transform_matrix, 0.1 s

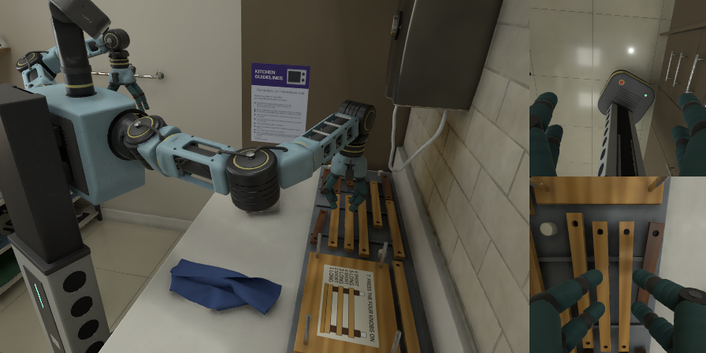R 376 -567 117, 0 1 -100, -43 90 1, 27, tips 19 -22 131, 19 22 131, -19 22 131, -19 -21 131. L 322 260 222, 0 0 -100, 48 -88 0, 112, tips 19 66 131, 19 -66 131, -19 -66 131, -19 66 131. Base. Camera -357 -864 563, 72 53 -45, 61 -80 2
right matrix: -0.904 -0.427 -0.004 0.376 -0.427 0.904 0.007 -0.567 0.001 0.008 -1.000 0.117; gripper: 0.027; thumb: 0.019 -0.022 0.131; index: 0.019 0.022 0.131; middle: -0.019 0.022 0.131; ring: -0.019 -0.021 0.131
left matrix: 0.878 0.478 -0.004 0.322 0.478 -0.878 0.000 0.260 -0.003 -0.001 -1.000 0.222; gripper: 0.112; thumb: 0.019 0.066 0.131; index: 0.019 -0.066 0.131; middle: -0.019 -0.066 0.131; ring: -0.019 0.066 0.131
base: 0.000 0.000 0.000

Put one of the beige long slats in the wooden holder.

right matrix: -0.910 -0.415 0.004 0.387 -0.415 0.910 0.003 -0.606 -0.005 0.001 -1.000 0.090; gripper: 0.028; thumb: 0.019 -0.021 0.131; ring: -0.019 -0.022 0.131
left matrix: 0.878 0.478 -0.004 0.322 0.478 -0.878 -0.001 0.260 -0.004 -0.001 -1.000 0.222
